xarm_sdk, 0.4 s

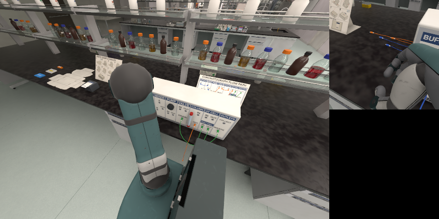R 453 -338 1019, 60 7 -80, 12 -99 0, 11, tips 18 28 107, 17 66 107, 7 43 74. Base. Head -66 46. Camera -26 99 1590, 29 -64 -72, -91 -41 0
arm.set_servo_cartesian([453.2, -337.7, 1018.6, 179.9, -37.0, 6.8])
arm.set_gripper_position(100)
arm.move_thumb(17.5, 28.4, 106.5)
arm.move_index(17.4, 65.9, 107.2)
arm.move_middle(6.7, 43.5, 73.9)
base.move(0.0, 0.0, 0.0)
head.move(-65.8, 45.7)

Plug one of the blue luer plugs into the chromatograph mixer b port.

arm.set_servo_cartesian([452.5, -337.4, 1019.1, 179.9, -37.1, 6.7])
arm.set_gripper_position(102)
arm.move_thumb(17.5, 28.3, 105.8)
arm.move_index(17.2, 65.7, 107.2)
arm.move_middle(6.7, 43.5, 74.0)
base.move(-20.3, 0.0, 0.0)
head.move(-65.7, 45.7)
